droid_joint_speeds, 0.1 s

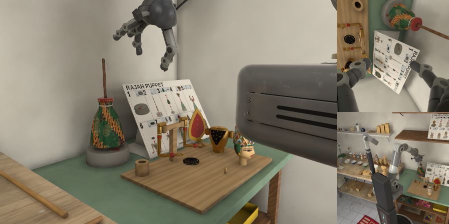R joints 15 14 18 114 -28 28 -10, 660 -9 370, 49 -6 -87, 82 36 44, 83, tips 0 -59 176, 30 124 157, 0 48 178, -30 124 157. Torso joints 824. Base. Camera -54 386 347, 83 -53 -19, -54 -84 0

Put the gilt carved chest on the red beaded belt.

[0.71, -0.05, 0.23, 0.09, 0.94, 0.07, -0.68, 0.53, 0.000, 0.022, 0.000, 0.000, 0.000, 0.000, 0.000, 0.000, 0.000, 0.000, 0.000, 0.000, 0.000, 0.000, 0.000, 0.00]
